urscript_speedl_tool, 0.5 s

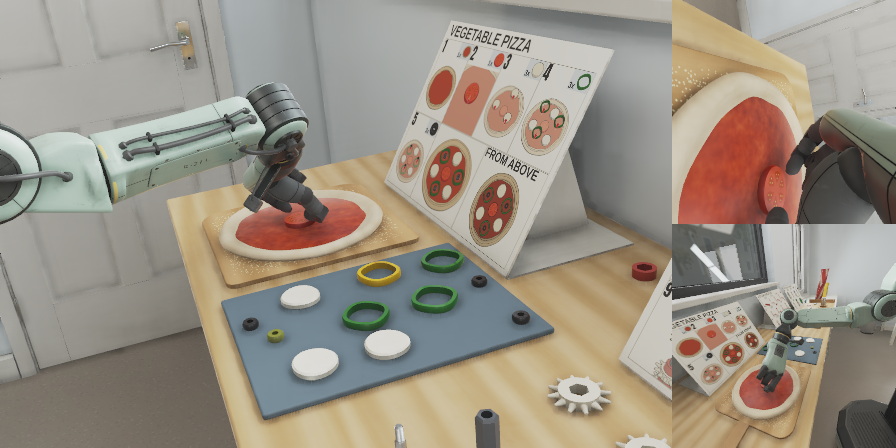R -105 411 1034, 42 82 40, -69 0 73, 26, tips 23 24 129, 22 85 131, 8 53 82, -13 50 73. Base. Camera 1299, -5 39 92, 99 12 0

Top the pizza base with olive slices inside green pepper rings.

speedl(in_tool([0.019, -0.086, -0.097, 0.20, 0.01, 0.29]), a=5)
rq_move(150)
set_thumb([-0.005, -0.026, 0.039])
set_index([-0.006, 0.030, 0.037])
set_middle([0.000, 0.000, 0.014])
set_ring([0.000, -0.001, 0.011])
set_base([0.000, 0.000, 0.000])
